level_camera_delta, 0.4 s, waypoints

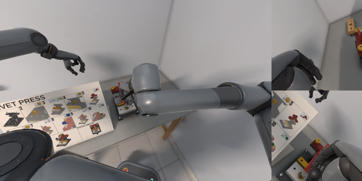R -39 351 275, 0 100 0, -52 0 85, 29, tips 16 25 123, 26 71 125, 6 69 125, -14 43 56. L -334 304 447, 0 100 0, -55 0 -84, 19, tips 17 -29 123, 25 -65 124, 6 -65 125, -13 -40 66. Base. Head 14 46. Camera 1336, 0 72 69, 100 0 0

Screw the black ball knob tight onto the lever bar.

R502500502500404501505t500498500i500503500m500501500r500498501 L500500501500501500499t500500500i500500500m500500500r500500500 B500500500
